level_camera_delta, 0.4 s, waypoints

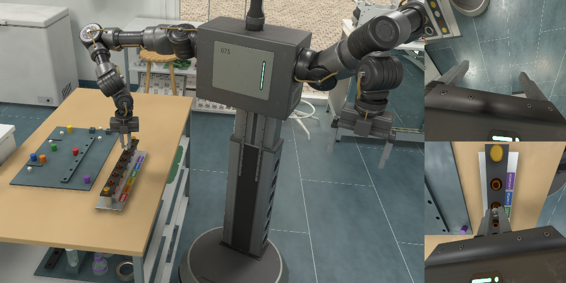R -315 874 1370, -1 100 0, 99 1 14, 15. L 368 509 790, 0 100 0, 89 0 -46, 110. Base. Camera 990, 2 52 85, 100 -4 0

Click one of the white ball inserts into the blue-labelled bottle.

R501503499500500500493 L500500500 B500500500
